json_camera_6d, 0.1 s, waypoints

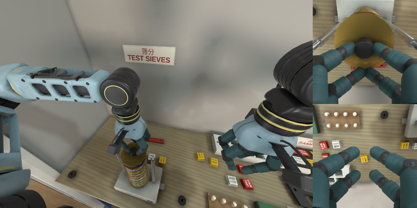R 199 138 257, 0 79 61, -97 -15 20, 12, tips 19 -14 131, 19 14 131, -19 14 131, -19 -14 131. L -71 140 353, 0 79 61, -97 -16 20, 18, tips 18 16 131, 19 -18 132, -19 -6 127, -19 7 127. Base. Camera 601, 0 -79 -61
{"right": {"position": [0.199, 0.138, 0.257], "rotation": [-0.254, 0.590, -0.767, -0.967, -0.154, 0.203], "gripper": 0.012, "thumb": [0.019, -0.014, 0.131], "index": [0.019, 0.014, 0.131], "middle": [-0.019, 0.014, 0.131], "ring": [-0.019, -0.014, 0.131]}, "left": {"position": [-0.071, 0.140, 0.353], "rotation": [-0.257, 0.589, -0.766, -0.966, -0.158, 0.203], "gripper": 0.018, "thumb": [0.018, 0.016, 0.131], "index": [0.019, -0.018, 0.132], "middle": [-0.019, -0.006, 0.127], "ring": [-0.019, 0.007, 0.127]}, "base": [0.000, 0.000, 0.000]}

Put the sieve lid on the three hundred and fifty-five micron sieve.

{"right": {"position": [0.198, 0.137, 0.257], "rotation": [-0.254, 0.590, -0.766, -0.967, -0.154, 0.203], "gripper": 0.012, "thumb": [0.019, -0.014, 0.131], "index": [0.019, 0.014, 0.131], "middle": [-0.019, 0.014, 0.131], "ring": [-0.019, -0.014, 0.131]}, "left": {"position": [-0.072, 0.146, 0.356], "rotation": [-0.258, 0.588, -0.767, -0.966, -0.155, 0.206], "gripper": 0.004, "thumb": [0.018, 0.005, 0.127], "index": [0.019, 0.000, 0.124], "middle": [-0.019, -0.001, 0.124], "ring": [-0.019, 0.001, 0.125]}, "base": [0.000, 0.000, 0.000]}
